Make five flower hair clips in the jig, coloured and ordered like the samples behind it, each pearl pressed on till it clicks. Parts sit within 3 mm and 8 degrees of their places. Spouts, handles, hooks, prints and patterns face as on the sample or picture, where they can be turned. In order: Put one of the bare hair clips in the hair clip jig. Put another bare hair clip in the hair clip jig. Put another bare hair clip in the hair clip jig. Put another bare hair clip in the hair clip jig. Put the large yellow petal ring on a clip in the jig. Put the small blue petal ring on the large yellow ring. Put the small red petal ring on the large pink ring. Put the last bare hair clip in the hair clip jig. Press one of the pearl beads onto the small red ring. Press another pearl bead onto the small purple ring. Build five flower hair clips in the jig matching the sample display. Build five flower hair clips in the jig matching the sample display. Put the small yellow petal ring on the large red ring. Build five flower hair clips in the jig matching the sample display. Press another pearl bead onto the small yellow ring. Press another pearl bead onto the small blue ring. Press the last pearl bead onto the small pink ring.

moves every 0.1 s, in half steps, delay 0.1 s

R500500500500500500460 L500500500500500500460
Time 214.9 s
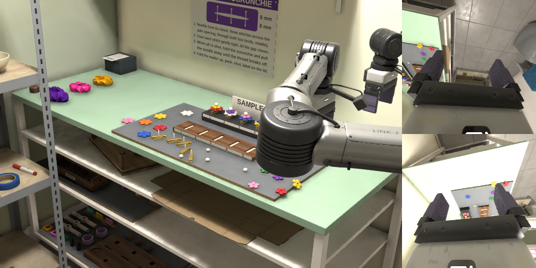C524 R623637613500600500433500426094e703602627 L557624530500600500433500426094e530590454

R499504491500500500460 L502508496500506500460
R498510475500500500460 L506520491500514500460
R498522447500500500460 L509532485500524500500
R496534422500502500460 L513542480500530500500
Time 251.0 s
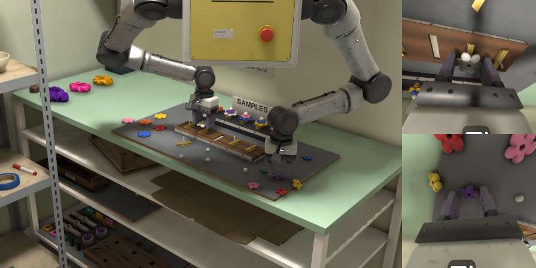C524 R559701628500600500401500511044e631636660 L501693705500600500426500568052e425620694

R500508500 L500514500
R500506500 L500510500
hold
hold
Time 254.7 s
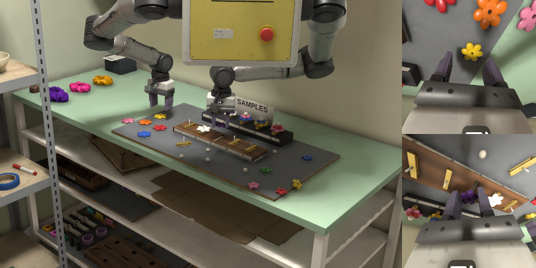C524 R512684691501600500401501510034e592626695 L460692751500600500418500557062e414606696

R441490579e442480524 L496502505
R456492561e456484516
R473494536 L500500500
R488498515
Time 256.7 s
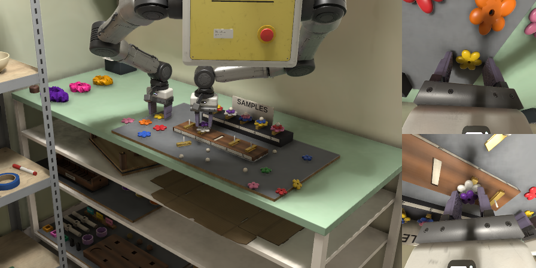C524 R502692705500600500401500510034e580626696 L459702752500600500417500556062e419611696

R500508500 L500506500
R500504500
hold
hold
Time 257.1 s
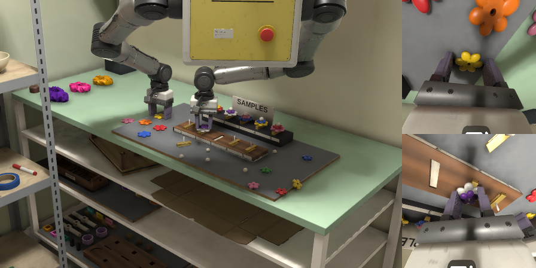C524 R501694705500600500401500510034e580627695 L459703752500600500417500556062e420612696

hold
hold
L500502500
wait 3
R500502500500498500510 L500500500500500500490
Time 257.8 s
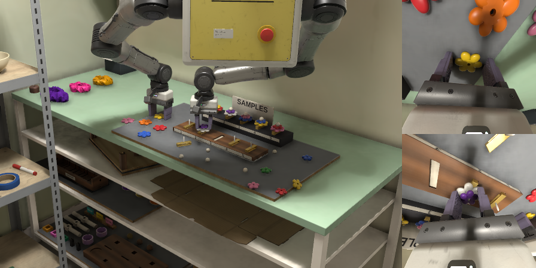C524 R501694705500600500401500510034e580627695 L459703752500600500417500556062e420612696

hold
R500500500
hold
hold
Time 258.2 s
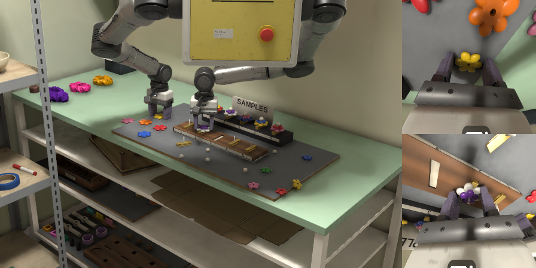C524 R501694705500600500400500509044e580627695 L459703752500600500417500556053e420612696

L500500500500500500497
hold
hold
L500498500
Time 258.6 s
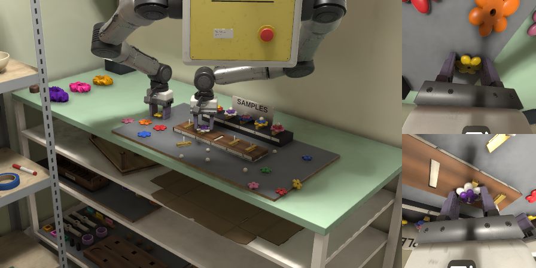C524 R502694705500600500400500509044e580627695 L459703752500600500417500556050e420612696

R500496500 L500496500
R502484499 L502484499
R510470496500502500500e517486513 L502466496500500500503
R537462484500504500500 L511442488
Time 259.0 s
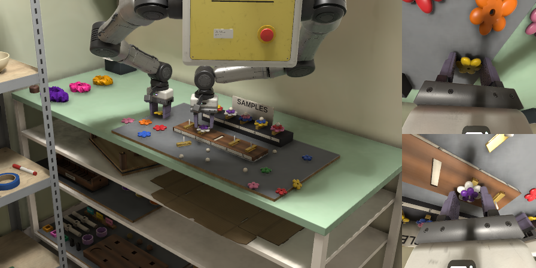C524 R502690704500600500401500510044e582625697 L460699752500600500417500556050e418610696

R564462470500506500500 L523424476500502500500
R584482457500510500500 L545434455
R595502452500510500500e595504478 L561452438500504500503e486480500
R599510450498510501500e595500471 L568476427498504501500
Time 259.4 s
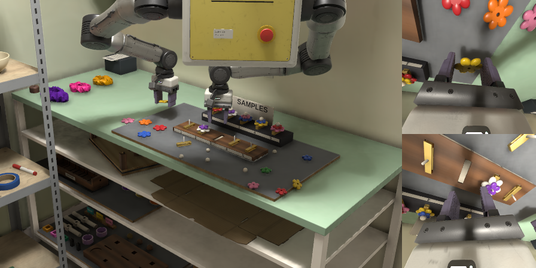C524 R519686696500600501401500516044e600625694 L468685743500600501418499558053e411604696

R598510453500510500500e595498464 L572490427497504499500
R597510451499510498500e592498459 L573500424499504498500
R596512449499510498500e590494455 L573502424500504500500
R596510454500510500500e591488453 L572502422498504501500
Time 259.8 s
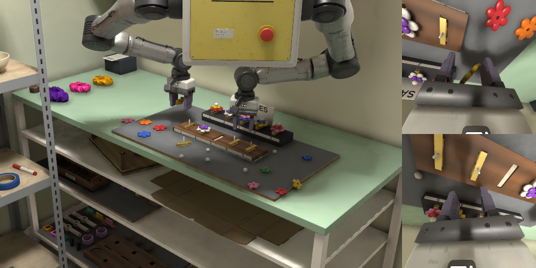C524 R541688685500600500403500524044e621624686 L484684726500600500420499560053e415607696

R596510454500510500500e589482446 L574500425500504500500
R598510453500510500500e587476443 L574500425500504500500
R595510452500510500500 L573502424499506498500
R597510451499510498500 L573502424
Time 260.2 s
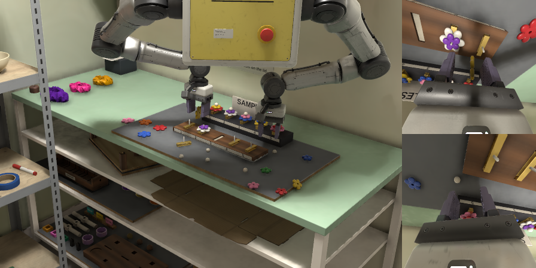C524 R562690675500600501405499531044e640619673 L500684709500600500422500563053e423614697

R595510452499510498500 L571500425500504500500
R593510453500510500500 L571500425500504500500
R588508456500510500500e563452439 L573500424498504501500
R567506467 L571500425498504501500
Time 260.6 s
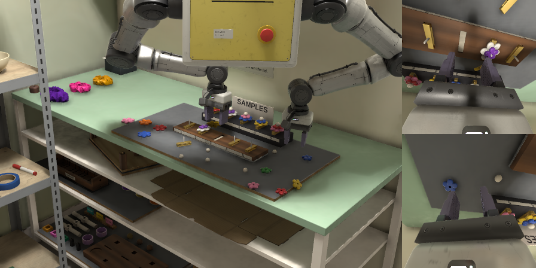C524 R583692665500600500408500539044e656610658 L516684693500600500424500565053e436622697

R539504483500504500500 L565500434500504500500
R516502492 L546500452500504500500
R505500497 L527500471e532508499
L513500487e515502502
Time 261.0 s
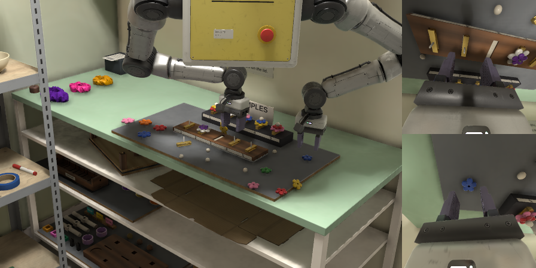C524 R588692662500600500408500540044e660607654 L527684681499600500426500567053e447628696

L506500494
hold
R500500500
hold
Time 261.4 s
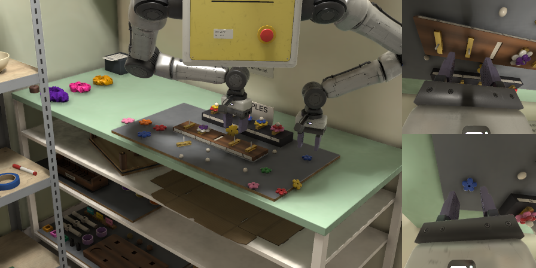C524 R588693662500600500408500540044e660607654 L528684681500600500426500567053e448628696

hold
hold
hold
hold
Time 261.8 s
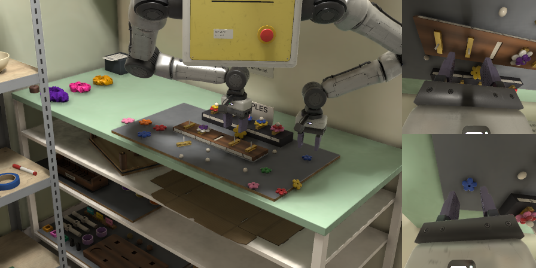C524 R588693662500600500408500540044e660607654 L528684681500600500426500567053e448628696

hold
hold
hold
hold
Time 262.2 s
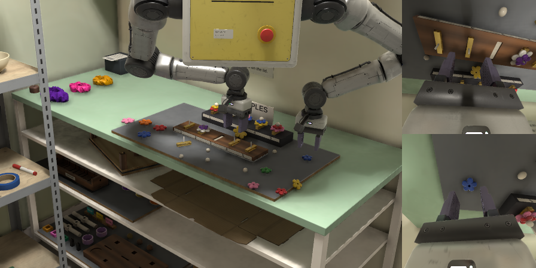C524 R588693662500600500408500540044e660607654 L528684681500600500426500567053e448628696

hold
hold
hold
hold
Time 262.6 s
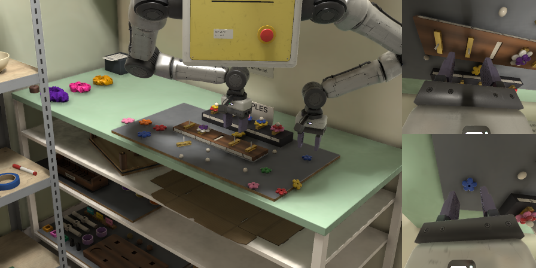C524 R588693662500600500408500540044e660607654 L528684681500600500426500567053e448628696

hold
hold
hold
hold
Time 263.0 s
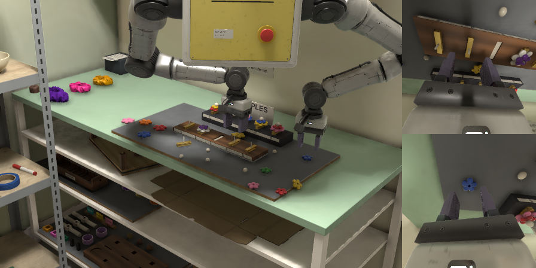C524 R588693662500600500408500540044e660607654 L528684681500600500426500567053e448628696

hold
hold
hold
hold
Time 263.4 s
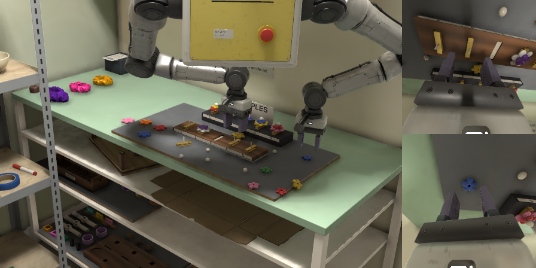C524 R588693662500600500408500540044e660607654 L528684681500600500426500567053e448628696

hold
hold
L503504512500496500508
L505510527500490500500
L509518549500482500500
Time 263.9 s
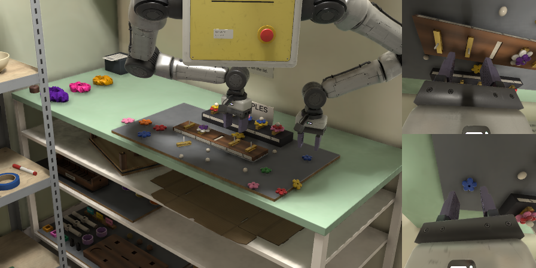C524 R588693662500600500408500540044e660607654 L528685683500600500424500565053e449628696

L512524568500476500500
L513526577500472500500
L513526574502472499500e517498504
L511520555502480499500
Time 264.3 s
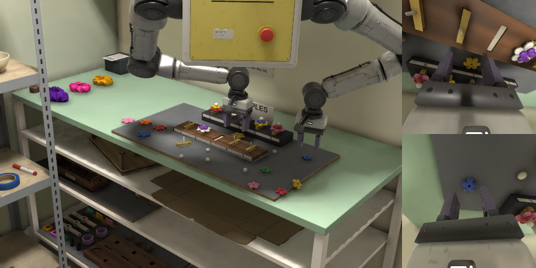C524 R588693662500600500408500540044e660607654 L530690695499600500415500552061e450628696

L507510533500488500500
L502506515500494500500
hold
L501500502
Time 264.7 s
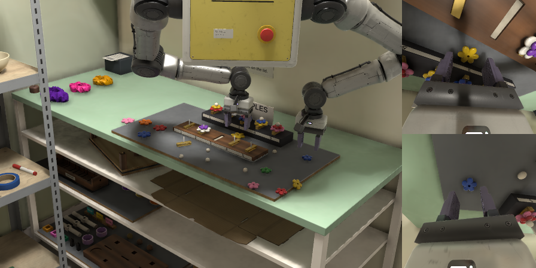C524 R588693662500600500408500540044e660607654 L532693704500600500409500542061e453628697

hold
hold
hold
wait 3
L500516500
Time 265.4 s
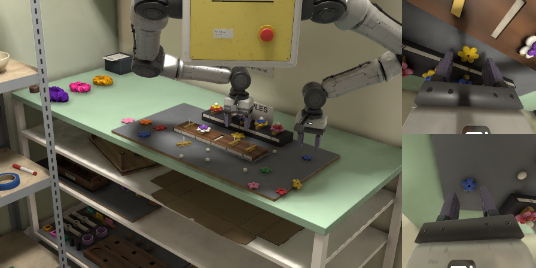C524 R588693662500600500408500540044e660607654 L532693704500600500410500543061e453628697

L498530501500498500500
L499538498
L500538500
L500530500
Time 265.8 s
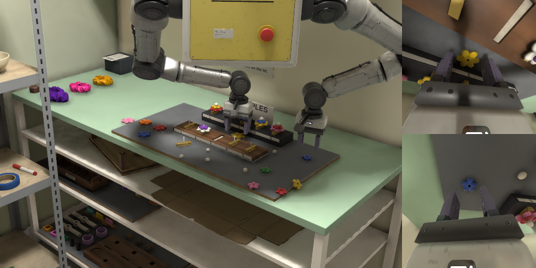C524 R588693662500600500408500540044e660607654 L532699704500600500409500542061e454631694

L500520500
L500510500
L498504501
hold
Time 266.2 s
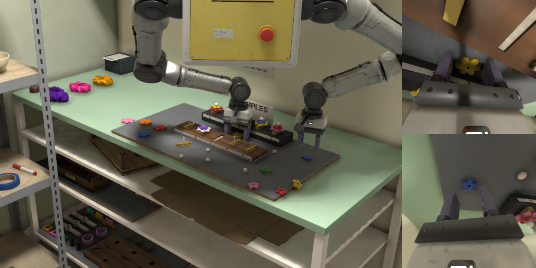C524 R588693662500600500408500540044e660607654 L532703704500600500409500542061e455632693

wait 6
L500500500500500500490
hold
hold
hold
hold
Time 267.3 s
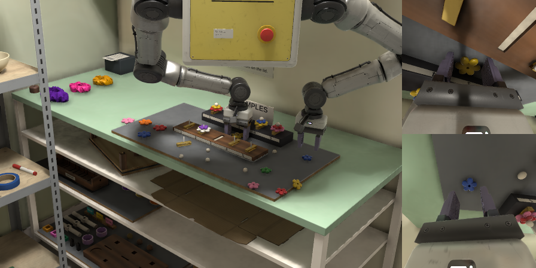C524 R588693662500600500408500540044e660607654 L532703704500600500409500542053e455632693

hold
hold
hold
hold
L500498500
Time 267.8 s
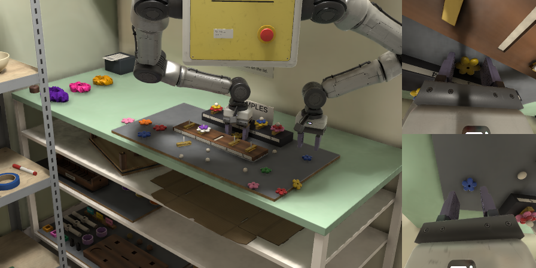C524 R588693662500600500408500540044e660607654 L532703704500600500409500542053e455632693

L502486499
R500500500500498500500 L501470497500502500500
L497444488500506500500e483478518
L493428478500508500500e478474521
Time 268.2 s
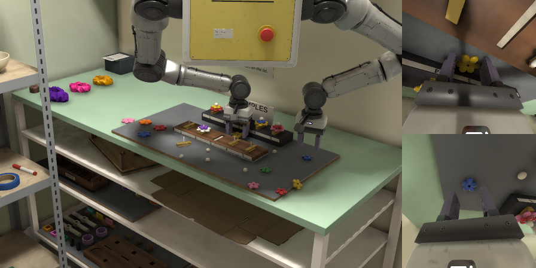C524 R589693662500600500408500539044e660607654 L532698703500600500410500543051e453629695

L495454484e485484514
L499488494
hold
hold
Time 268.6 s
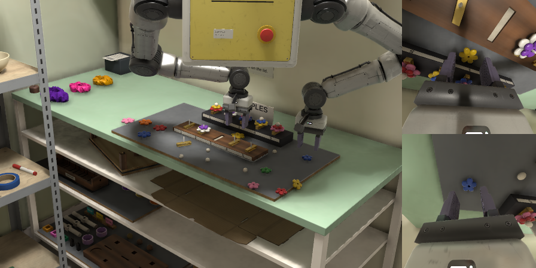C524 R588693662500600500408500539044e660607654 L531690701500600500411500546051e451627697

L502510511500504500510
L504524518500508500500
L506534517500508500500
L505540511500506500500
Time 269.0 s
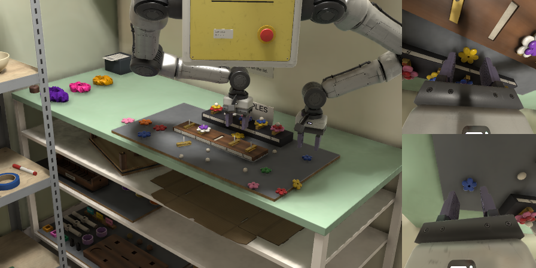C524 R588693662500600500408500539044e660607654 L532693703500600500413500549051e453628697

L501538506500504500500
L499532503
L500524500
L500518500
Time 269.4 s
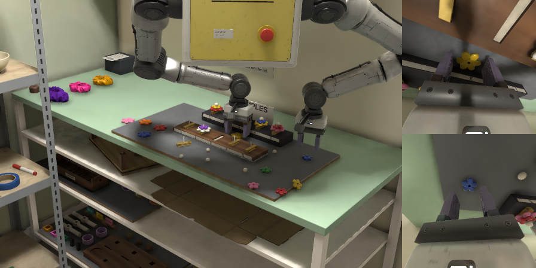C524 R588693662500600500408500539044e660607654 L532701705500600500414500551061e455630695

L500510500
L500504500
hold
hold
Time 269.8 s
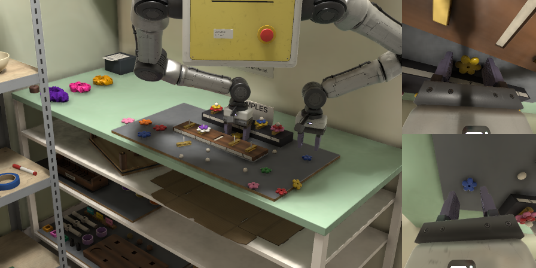C524 R588693662500600500408500539044e660607654 L532703705500600500414500551061e455631695

hold
hold
hold
L500502500
hold
hold
hold
L500500500500500500490
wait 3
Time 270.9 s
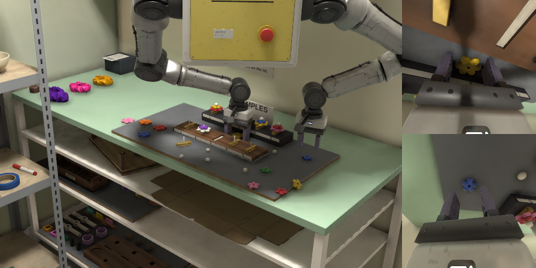C524 R588693662500600500408500539044e660607654 L532703705500600500414500551061e456631694

hold
hold
hold
hold
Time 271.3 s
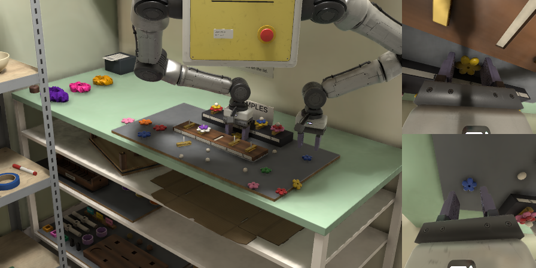C524 R588693662500600500408500539044e660607654 L532703705500600500414500551053e455631694

hold
hold
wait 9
L500498500
L500496500
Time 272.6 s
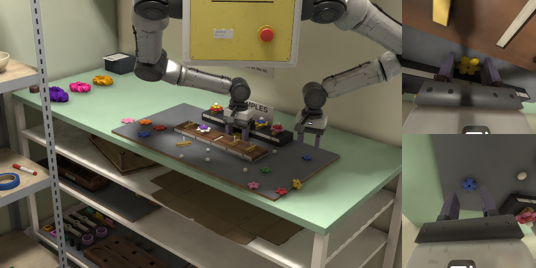C524 R588693662500600500408500539044e660607654 L532703705500600500414500551053e455631694

L500496500
L500496500
hold
L500496500
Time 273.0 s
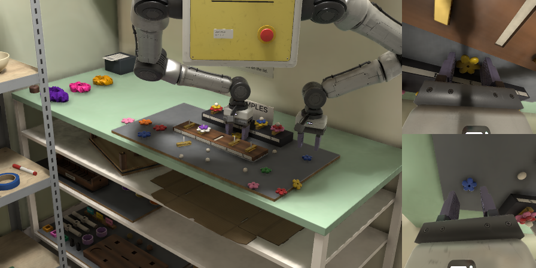C524 R588693662500600500408500539044e660607654 L532702705500600500414500551051e455630695

L500494500
L500494500
L500496500
hold
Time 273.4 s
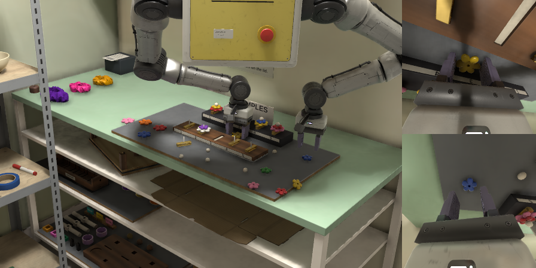C524 R588693662500600500408500539044e660607654 L532701705500600500414500551051e455630695

hold
L500492500
L499480498
L496464490500502500500
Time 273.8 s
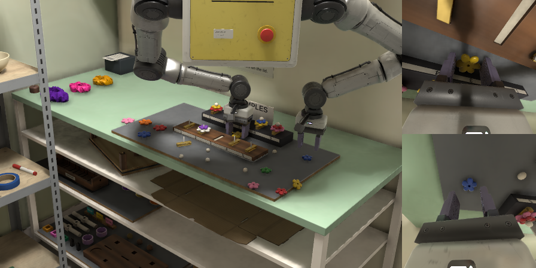C524 R588693662500600500408500539044e660607654 L532700704500600500414500551051e454630695

L496454482500504500500
R498500501 L491454463500508500500
L489460445500514500500
L486470433500516500500
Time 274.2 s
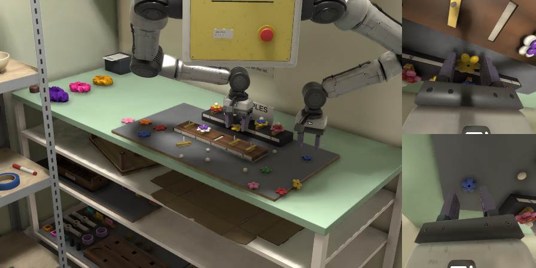C524 R588693662500600500408500539044e659607654 L531690698500600500416500555051e450628696

L484478430500516500500e483500496
L485484434498514501500e489500497
L488486446498512501500
L491490463500508500500
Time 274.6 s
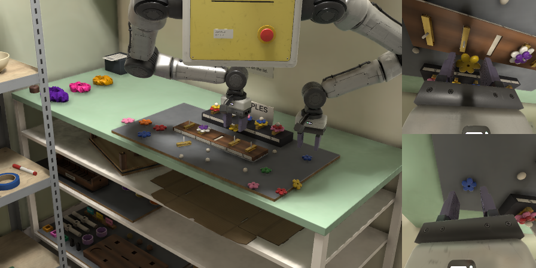C524 R588693662500600500408500539044e659607654 L527685684500600500423500564051e447628695

L496494479500506500500
L498498489
hold
hold
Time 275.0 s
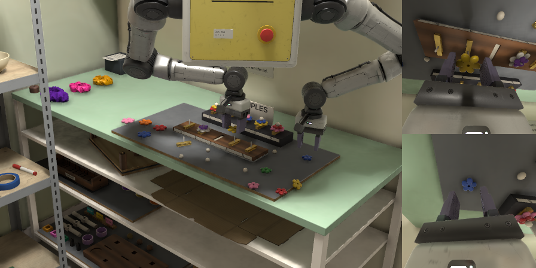C524 R588693662500600500408500539044e659607654 L526684679500600500426500567051e447629695

L500498500
hold
hold
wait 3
R502512499 L500512500
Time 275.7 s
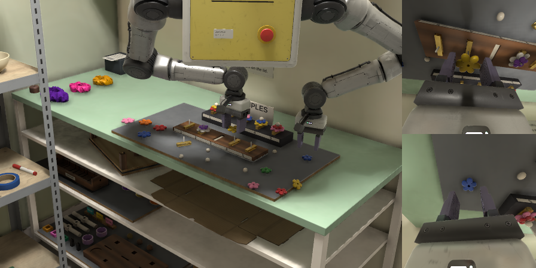C524 R588693662500600500408500539044e659607654 L526684679500600500426500567051e447629695

R502524499 L500524500
R499532498 L501530497
R499536498 L501530497
R500530500 L500526500
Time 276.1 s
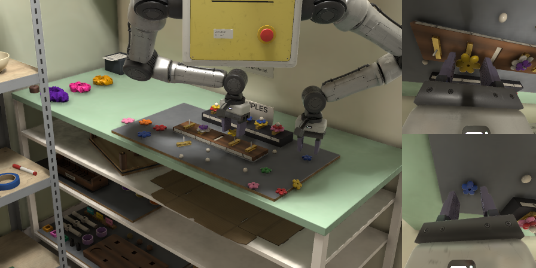C524 R588698662500600500408500539044e658610654 L527689679500600500426500567051e447631693

R500520500 L498522501
R500512500 L500518500
R500508500 L500514500
R500506500 L500510500
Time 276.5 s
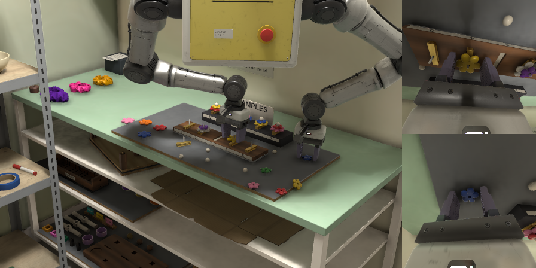C524 R588702662500600500408500539044e657612654 L527694679500600500426500567051e447632692

hold
L500502500
hold
hold
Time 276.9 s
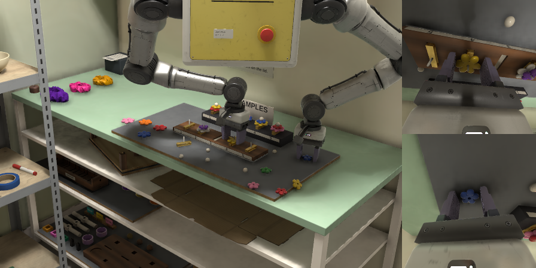C524 R588703662500600500408500539044e656612654 L527695679500600500426500567052e447632691

hold
hold
hold
hold
R500502500500498500490 L500500500499500498510
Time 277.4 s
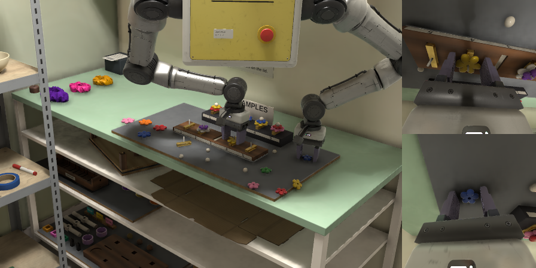C524 R588703662500600500408500539044e656612654 L527695679500600500426500567051e447632691

hold
hold
hold
hold
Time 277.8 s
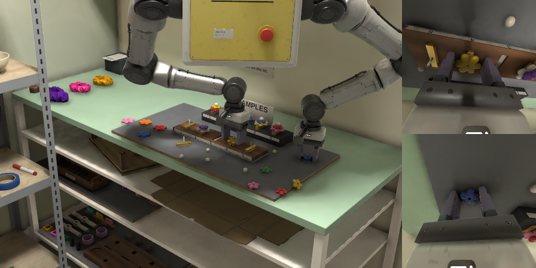C524 R588703662500600500408500539036e656612654 L527695679501600500426501567061e447632691

hold
R500502500500500500497
hold
hold
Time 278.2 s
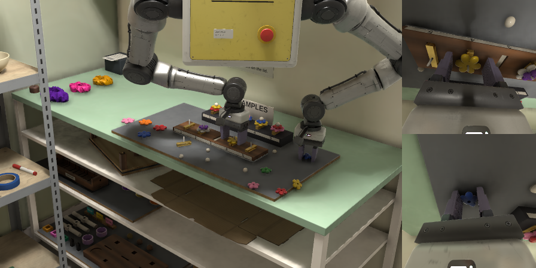C524 R588703662500600500408500539032e656612654 L527695679501600500426501567061e447632691

R500498500 L500496500
R498484501 L498482501
R495466503 L492468505500502500500
R478448509500498500503e501488516 L467458523500510500500e468466525
